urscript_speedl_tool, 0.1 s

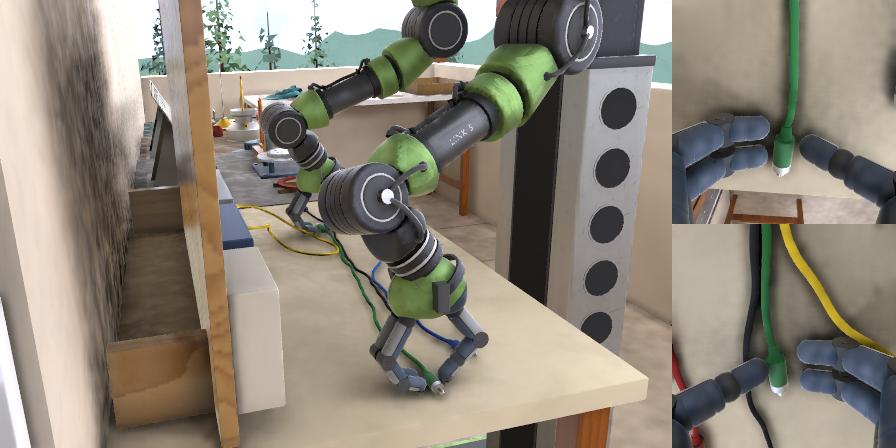R -44 391 1216, -3 100 9, -92 1 -39, 20, tips 0 -19 129, 12 18 130, -12 18 130. L 97 395 640, 3 100 -8, 96 -1 28, 21, tips 0 19 129, 12 -18 130, -12 -19 130. Base. Camera 395, -1 30 95, 100 3 0

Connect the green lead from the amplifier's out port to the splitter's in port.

speedl(in_tool([0.007, 0.003, 0.010, 0.00, 0.00, 0.00]), a=5) # right
rq_move(226) # right
set_thumb([0.000, 0.000, 0.000]) # right
set_index([0.000, -0.010, 0.000]) # right
set_middle([0.000, -0.010, 0.000]) # right
speedl(in_tool([0.002, -0.001, 0.006, 0.00, 0.00, 0.00]), a=5) # left
rq_move(228) # left
set_thumb([0.000, -0.010, -0.010]) # left
set_index([0.000, 0.010, 0.000]) # left
set_middle([0.000, 0.000, 0.000]) # left
set_base([0.000, 0.000, 0.00])
